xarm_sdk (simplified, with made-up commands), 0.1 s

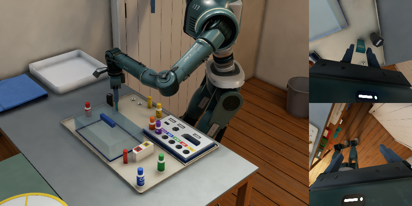R 306 -294 350, 0 0 -100, 0 -100 0, 110. L 487 191 80, 0 0 -100, 10 -99 0, 38. Base. Camera 353 1710 985, -2 -85 -53, -100 3 0
right.set_servo_cartesian([306.2, -294.3, 349.7, -180.0, 0.0, 0.0])
right.set_gripper_position(850)
left.set_servo_cartesian([487.3, 191.3, 80.1, -180.0, 0.0, 5.9])
left.set_gripper_position(293)
base.move(0.0, 0.0, 0.0)

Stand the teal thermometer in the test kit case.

right.set_servo_cartesian([306.1, -294.4, 349.7, -180.0, 0.0, 0.0])
left.set_servo_cartesian([487.3, 191.3, 70.1, -180.0, 0.0, 6.0])
